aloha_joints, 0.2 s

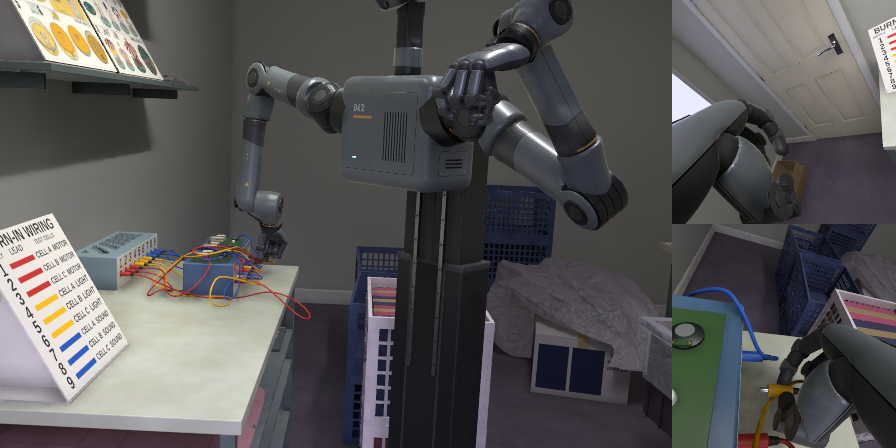R joints 36 110 -121 110 -130 39 23, 13 -587 853, 19 -23 -95, -92 -37 -10, 0, tips 16 36 107, 25 55 109, 6 45 64, -14 43 57. L joints -7 56 56 136 81 -99 13, 392 440 1297, 20 -2 -98, -97 11 -20, 10, tips 18 -28 107, 26 -65 109, 6 -44 75, -13 -40 67. Torso joints 770. Base. Camera 1235 1110 1307, -66 -74 -16, -75 66 4
[-0.125, 0.985, 0.981, 2.380, 1.409, -1.725, 0.220, 0.11, 0.018, -0.028, 0.107, 0.026, -0.065, 0.109, 0.006, -0.044, 0.075, -0.013, -0.040, 0.067, 0.626, 1.927, -2.111, 1.913, -2.275, 0.673, 0.405, 0.00, 0.016, 0.036, 0.107, 0.025, 0.055, 0.109, 0.006, 0.045, 0.064, -0.014, 0.043, 0.057, 0.770, 0.000, 0.000, 0.000]

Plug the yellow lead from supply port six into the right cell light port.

[-0.126, 0.984, 0.983, 2.379, 1.410, -1.726, 0.218, 0.11, 0.017, -0.028, 0.107, 0.025, -0.065, 0.108, 0.006, -0.044, 0.074, -0.013, -0.040, 0.066, 0.635, 1.930, -2.102, 1.870, -2.161, 0.658, 0.299, 0.00, 0.019, 0.048, 0.101, 0.024, 0.044, 0.102, 0.006, 0.044, 0.064, -0.013, 0.043, 0.057, 0.770, 0.000, 0.000, 0.000]
